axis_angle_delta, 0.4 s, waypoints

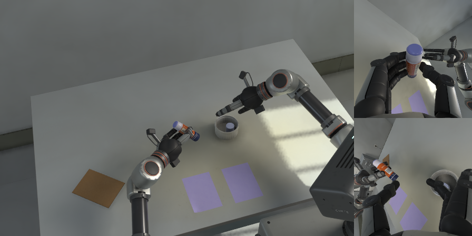R 726 29 856, 25 76 -61, 55 -62 -55, 59, tips 0 -39 144, 23 101 131, 0 37 147, -23 101 131. L 686 187 844, 68 -71 -19, -41 -59 70, 24, tips 0 21 144, 23 -18 146, 0 -20 146, -23 -17 146. Camera -269 416 2005, 66 -14 -74, -26 -96 -5

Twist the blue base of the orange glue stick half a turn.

right position: -1.9 2.8 1.9; rotation: 0.91 0.40 -0.07 24.0; gripper: 6.0; thumb: 0.0 0.0 0.0; index: 0.0 0.3 -0.3; middle: 0.0 0.0 0.0; ring: 0.0 0.3 -0.3
left position: 1.0 0.8 1.8; rotation: -0.79 0.53 0.30 23.4; gripper: 0.9; thumb: 0.0 -3.0 -1.4; index: 0.0 1.8 -0.7; middle: 0.0 2.1 -0.8; ring: 0.0 1.4 -0.5
